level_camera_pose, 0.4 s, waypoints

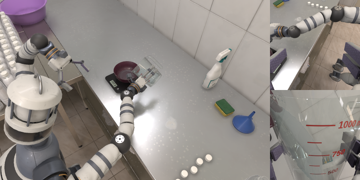R 94 794 792, 56 4 83, 42 -87 -24, 113. L -245 633 579, 66 67 -34, -48 3 -88, 120. Camera 921, 1 77 64, 100 -1 0
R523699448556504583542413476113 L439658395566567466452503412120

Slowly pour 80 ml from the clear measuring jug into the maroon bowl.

R524699448556505583544414475102
